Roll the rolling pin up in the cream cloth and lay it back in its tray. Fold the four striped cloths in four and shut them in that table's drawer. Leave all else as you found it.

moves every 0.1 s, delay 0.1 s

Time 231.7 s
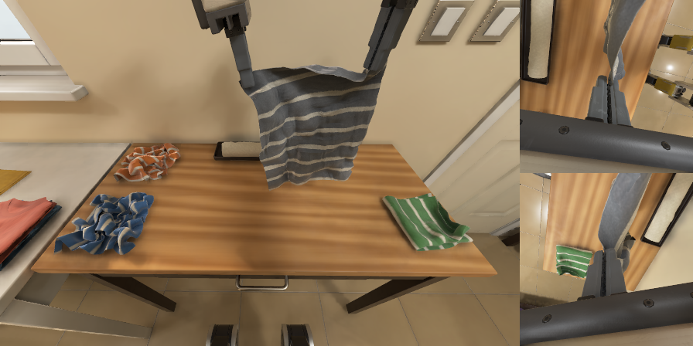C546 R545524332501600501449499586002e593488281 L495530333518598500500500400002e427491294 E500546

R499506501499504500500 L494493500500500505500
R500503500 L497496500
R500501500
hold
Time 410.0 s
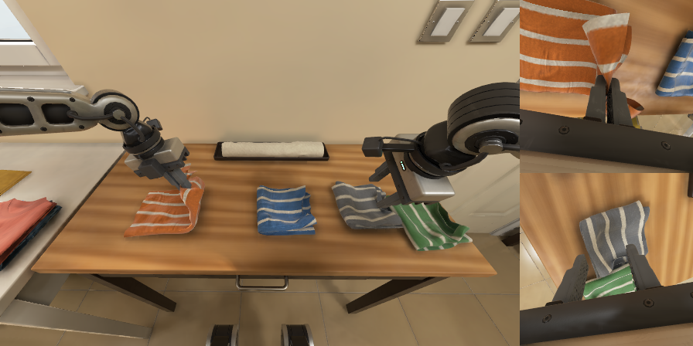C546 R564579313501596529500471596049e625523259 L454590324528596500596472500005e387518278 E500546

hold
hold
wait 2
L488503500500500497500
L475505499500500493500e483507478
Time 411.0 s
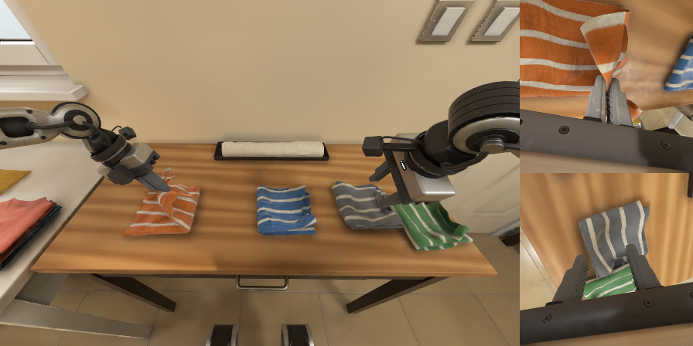C546 R564579313501596529500471596049e625523259 L436594324544590500590456501004e377525264 E500546

L472514499500500492500
L477517499500500493500
L480520499500500494500
L483521499500500495500
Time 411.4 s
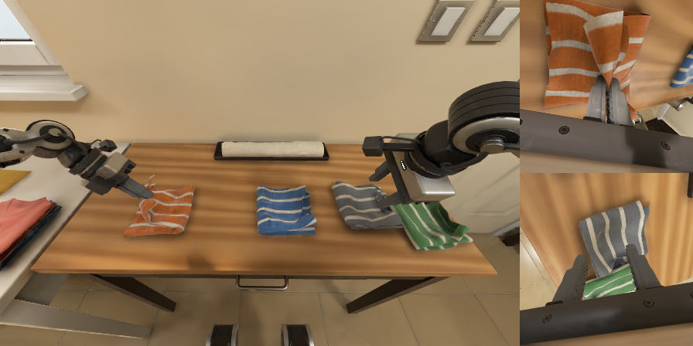C546 R564579313501596529500471596049e625523259 L426600323553585500585447501004e375528260 E500546

L486519499500500496500
L490515500501500497500
L495508500501500498500
L498502500
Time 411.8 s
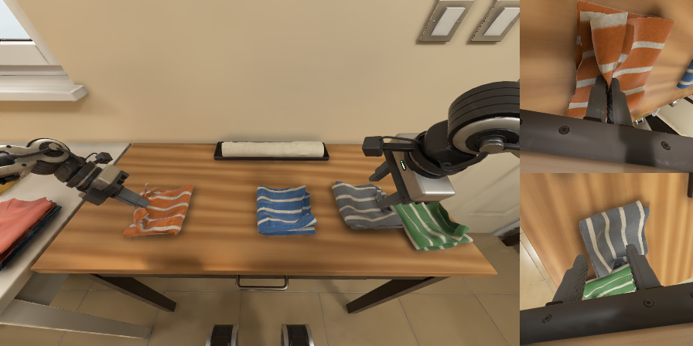C546 R564579313501596529500471596049e625523259 L421608323558581500581442500004e375532259 E500546

hold
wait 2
L500501500500500500508
L500503500500500500520
L500504500
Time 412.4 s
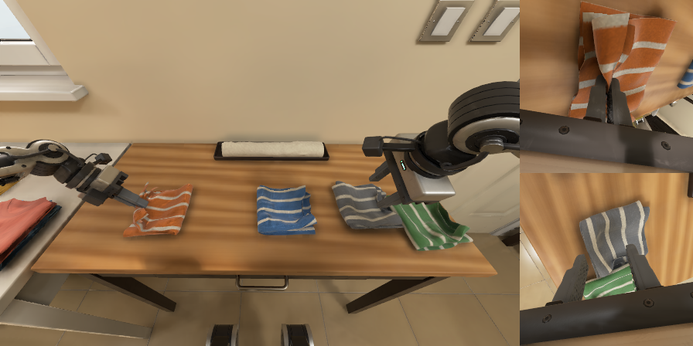C546 R564579313501596529500471596049e625523259 L420608323558581500581442500004e375532259 E500546

L499503500
L497502500
L494502500
L490501500
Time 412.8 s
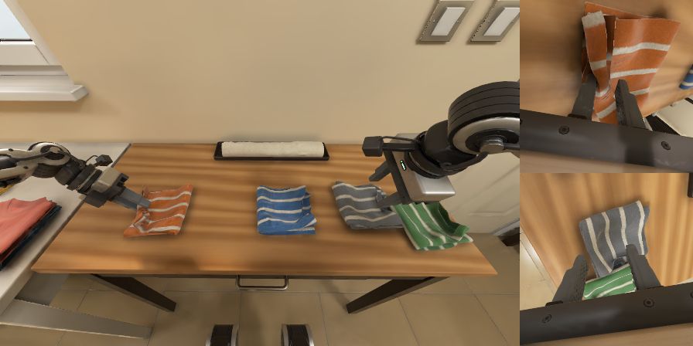C546 R564579313501596529500471596049e625523259 L420610323558581500581442500024e375532259 E500546

L487501500
L484501500
L482501500
L483501500
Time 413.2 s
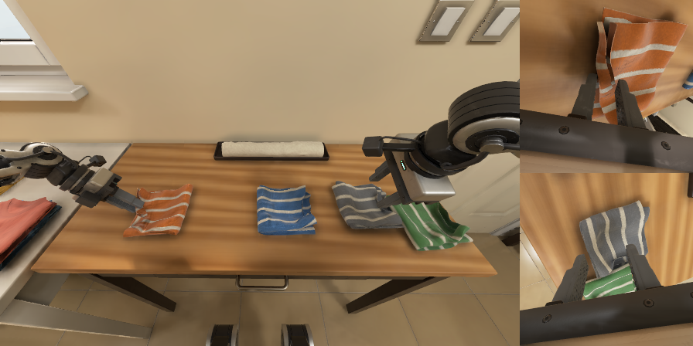C546 R564579313501596529500471596049e625523259 L414610323558581500581442500024e375533259 E500546

L484500499
L486500500
L489499500
L493494500500500502500
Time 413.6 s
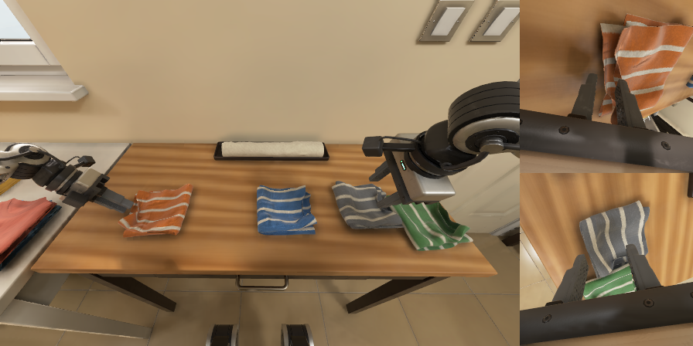C546 R564579313501596529500471596049e625523259 L407610323558581500581442500024e374533258 E500546

L494486500499500504500e498492497
L494477500500500505500e497490494
L495473500500500506500
L496475500500500506500
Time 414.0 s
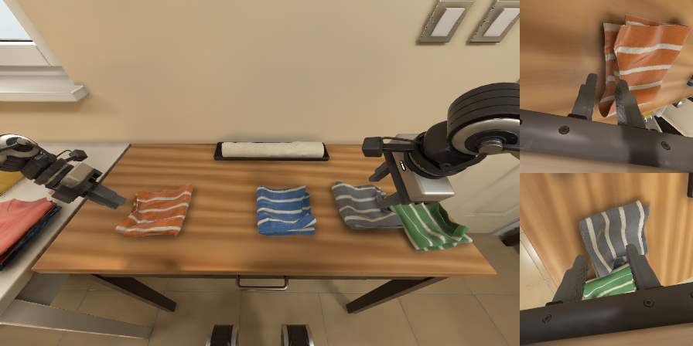C546 R564579313501596529500471596049e625524259 L404605323554584500584446500024e374531256 E500546

L497479500500500505500
L498488500
hold
hold
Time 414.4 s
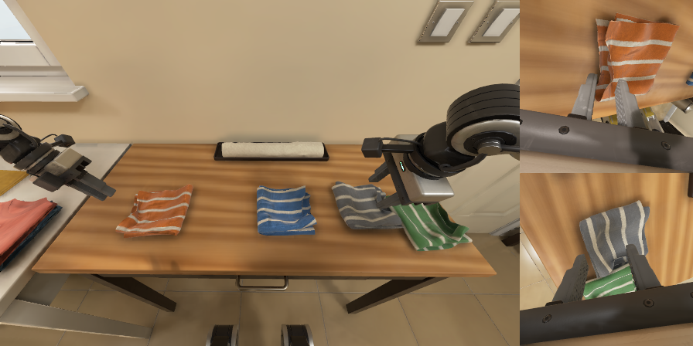C546 R564579313501596529500471596049e625524259 L402596323548588500588452501024e373529253 E500546

hold
L510498500500500502500
L521497500501500504503
L528495501502499505500
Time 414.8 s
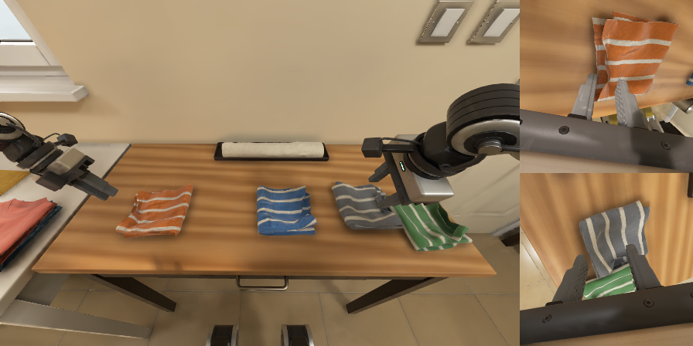C546 R564579313501596529500471596049e625524259 L406595323546589500589454500024e373529253 E500546

L533495501503499506500
L538494501503499506500
L541493501503499507504e504492511
L543493501503499508500e507489518
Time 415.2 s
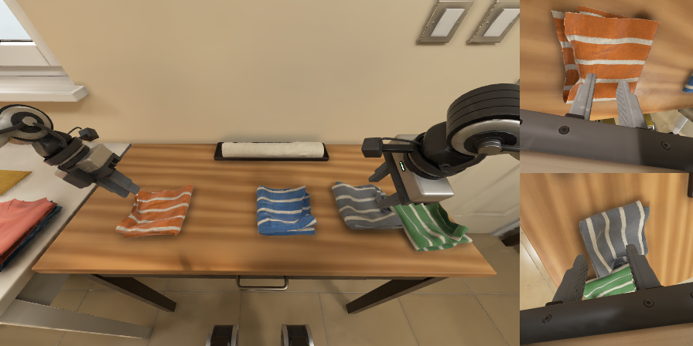C546 R564579313501596529500471596049e625524259 L421593323538592505593462500032e373528254 E500546

L545494500504498507500e509488521
L545495500504498507500e512487525
L545495500503499507504e516489531
L543496501503499507500e520487533
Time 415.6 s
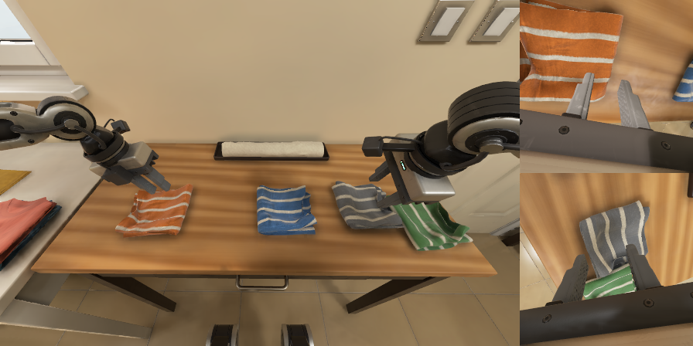C546 R564579313501596529500471596049e625523259 L441590323526596511596474500036e377522264 E500546

L541498501503499506500
L540500500503499505500
L540502500504499505500
L540505500504499505500
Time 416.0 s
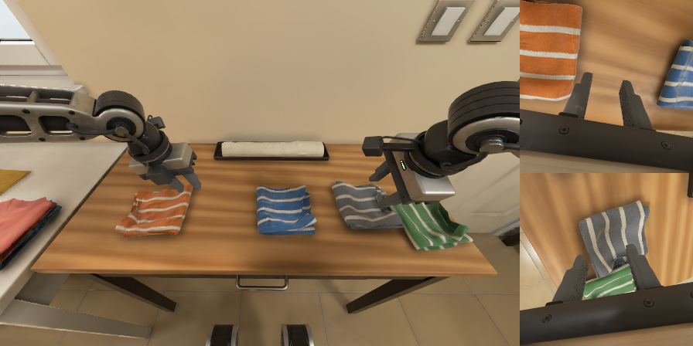C546 R564579313501596529500471596049e625523259 L459589323517597516598483500035e388516279 E500546

L541507500504499505500
L542508501504500505500e543494532
L542508501504500505500e546495529
L540509500504499504500e545499524
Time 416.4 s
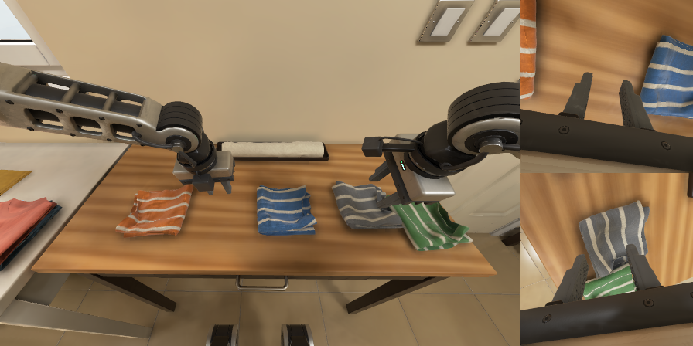C546 R564579313501596529500471596049e625523259 L480593324508597523600492500035e410513296 E500546

L537510500503500504503e544503520
R500500500501500500500 L533509500503500504500e539502515
R500500500 L530507500503500503500
L524506500502500502500
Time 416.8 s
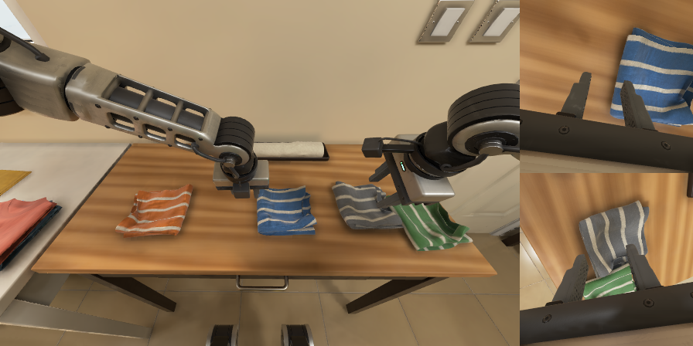C546 R564579313501595530500470595049e625523259 L493597324502596527600498500038e424514303 E500546

L518504500502500502500
L510503500
hold
hold
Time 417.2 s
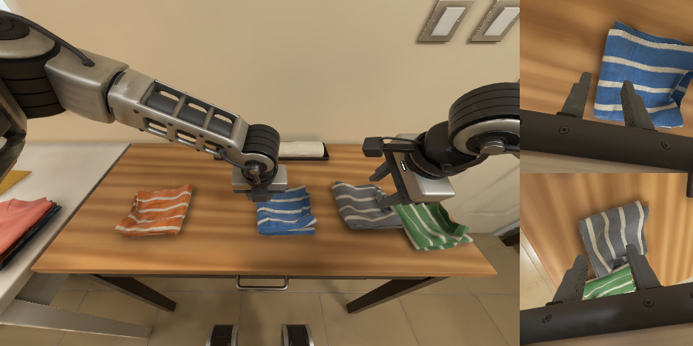C546 R564579313501595530500470595049e625523259 L500598324500596529600500500038e434515305 E500546

hold
L501506500
L501512500500500500503
L502517500
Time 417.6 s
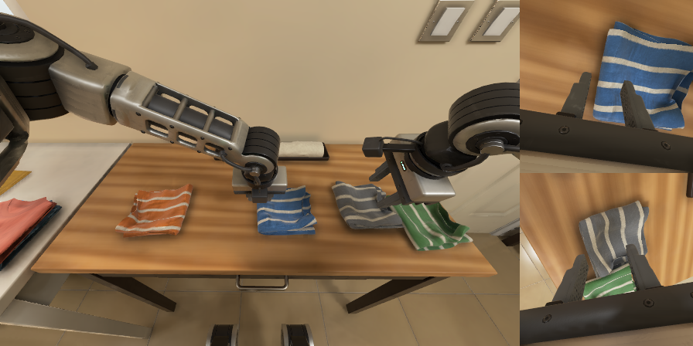C546 R564579313501595530500470595049e625523259 L500600324500596529600500500038e434516305 E500546

L503520500
L503521499
L502520500500500500503
L502517500
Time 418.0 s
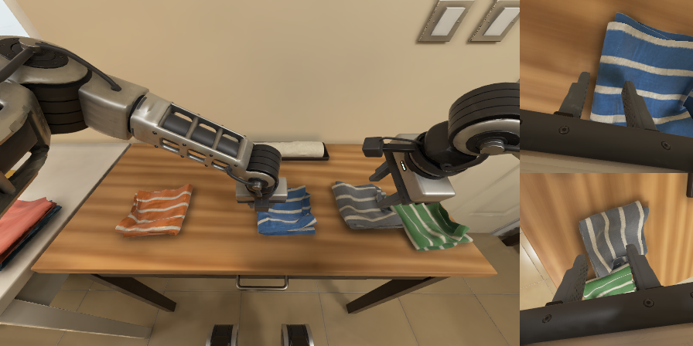C546 R564579313501595530500470595049e625523259 L501609324500596529600500500045e437522306 E500546

L501513500
L500507500
hold
hold
